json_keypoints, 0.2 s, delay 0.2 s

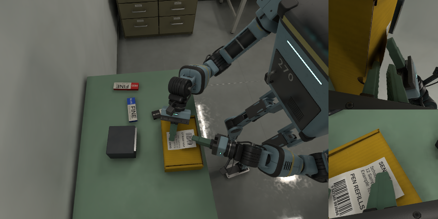R 543 20 81, 31 65 -69, 90 -43 1, 0. L 456 52 85, 80 -58 -16, 17 -4 98, 13. Base. Camera 644 281 837, -12 -46 -88, -97 26 0
{"right": {"points": [505.1, -58.5, 163.7, 533.5, 24.0, 80.7, 551.6, 15.4, 80.8]}, "left": {"points": [360.2, 121.8, 105.2, 458.9, 51.7, 101.8, 453.2, 53.0, 69.2]}, "base": [0.0, 0.0, 0.000]}

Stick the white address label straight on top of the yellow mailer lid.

{"right": {"points": [505.2, -58.3, 162.3, 532.9, 23.6, 78.5, 551.2, 15.0, 78.6]}, "left": {"points": [335.9, 138.4, 109.8, 434.6, 68.2, 106.5, 428.9, 69.5, 73.9]}, "base": [0.1, -0.1, 0.000]}
